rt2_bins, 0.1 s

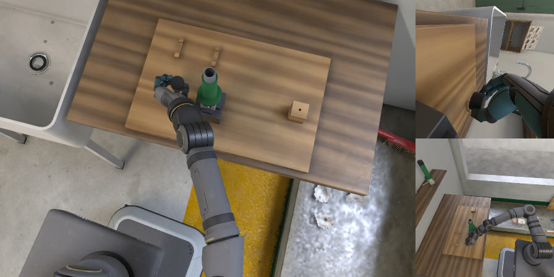R 558 12 84, 78 1 -63, 0 100 2, 28, tips 13 16 104, 20 57 105, 5 56 105. Base. Camera 259 -181 961, 22 8 -97, 35 -94 0

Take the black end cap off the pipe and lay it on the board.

0 128 128 121 128 128 128 212 128 128 128 128 128 128 128 128 128 128 128 128
